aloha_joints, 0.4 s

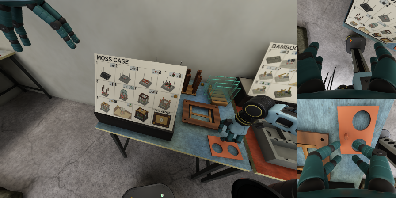R joints 87 105 -105 126 80 -75 -140, 307 -423 80, 0 0 -100, -96 29 0, 24, tips 19 -20 131, 19 20 131, -19 20 131, -19 -20 131. L joints 139 29 -112 64 -53 112 -56, 485 213 482, 0 0 -100, 0 -100 0, 112, tips 19 66 131, 19 -66 131, -19 -66 131, -19 66 131. Torso joints 700. Base. Head -8 48. Camera 131 -13 599, 67 -10 -74, -15 -99 0
[2.433, 0.513, -1.959, 1.121, -0.932, 1.957, -0.984, 1.00, 0.019, 0.066, 0.131, 0.019, -0.066, 0.131, -0.019, -0.066, 0.131, -0.019, 0.066, 0.131, 1.518, 1.835, -1.833, 2.206, 1.390, -1.312, -2.450, 0.22, 0.019, -0.020, 0.131, 0.019, 0.020, 0.131, -0.019, 0.020, 0.131, -0.019, -0.020, 0.131, 0.700, 0.000, 0.000, 0.000, -0.148, 0.830]

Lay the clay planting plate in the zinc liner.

[2.434, 0.514, -1.959, 1.122, -0.931, 1.957, -0.984, 1.00, 0.019, 0.066, 0.131, 0.019, -0.066, 0.131, -0.019, -0.066, 0.131, -0.019, 0.066, 0.131, 1.441, 1.765, -1.916, 2.141, 1.320, -1.161, -2.420, 0.22, 0.019, -0.020, 0.131, 0.019, 0.020, 0.131, -0.019, 0.020, 0.131, -0.019, -0.020, 0.131, 0.700, 0.000, 0.000, 0.000, -0.148, 0.830]
